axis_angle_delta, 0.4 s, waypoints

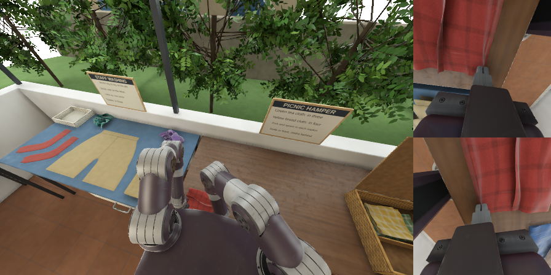R 202 -2 18, 1 0 -100, 100 -3 1, 2. L 209 224 18, 0 0 -100, -100 3 0, 2. Base. Head 15 48. Camera 18 22 960, 64 17 -74, 26 -97 0

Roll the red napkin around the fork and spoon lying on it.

right position: 1.3 -0.1 3.8; rotation: 0.75 -0.66 -0.08 0.5; gripper: 0.0
left position: 1.4 0.0 3.7; rotation: 0.33 -0.93 0.17 0.3; gripper: 0.0
base: -0.1 0.0 0.0
